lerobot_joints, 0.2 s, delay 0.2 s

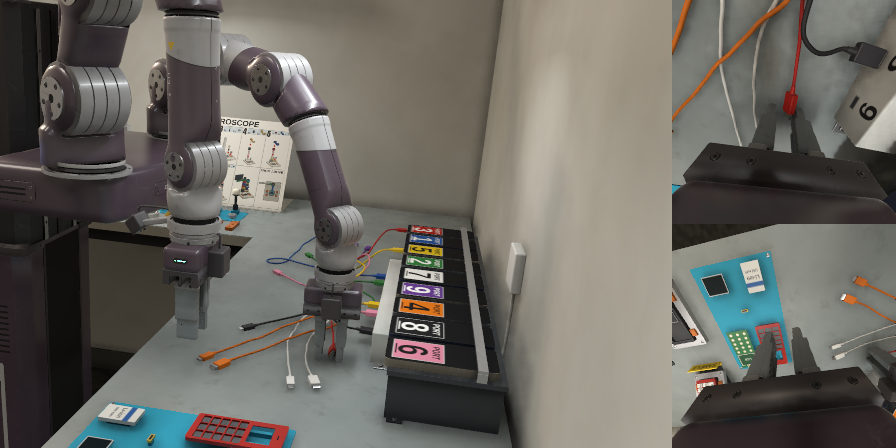R joints 30 15 42 119 0 4 -30, 275 -313 138, 0 0 -100, 1 100 0, 25. L joints -36 67 19 65 0 29 -50, 441 -91 15, 1 0 -100, 100 5 1, 24. Torso joints 756. Base. Camera 558 -1113 523, -12 96 -26, 99 14 8
{"right_j1.pos": 30.0, "right_j2.pos": 14.8, "right_j3.pos": 42.3, "right_j4.pos": 118.8, "right_j5.pos": 0.3, "right_j6.pos": 4.2, "right_j7.pos": -29.8, "right_grip.pos": 26, "left_j1.pos": -36.3, "left_j2.pos": 67.2, "left_j3.pos": 18.6, "left_j4.pos": 65.0, "left_j5.pos": -0.4, "left_j6.pos": 28.8, "left_j7.pos": -50.2, "left_grip.pos": 25, "t1.pos": 756.2, "forward.pos": 0.0, "left.pos": 0.0, "turn_left.pos": 0.0}

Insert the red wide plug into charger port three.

{"right_j1.pos": 30.1, "right_j2.pos": 14.8, "right_j3.pos": 42.3, "right_j4.pos": 118.8, "right_j5.pos": 0.4, "right_j6.pos": 4.2, "right_j7.pos": -29.9, "right_grip.pos": 26, "left_j1.pos": -36.1, "left_j2.pos": 63.4, "left_j3.pos": 19.1, "left_j4.pos": 67.8, "left_j5.pos": -0.3, "left_j6.pos": 29.2, "left_j7.pos": -50.4, "left_grip.pos": 25, "t1.pos": 756.3, "forward.pos": 0.0, "left.pos": -0.1, "turn_left.pos": 0.0}
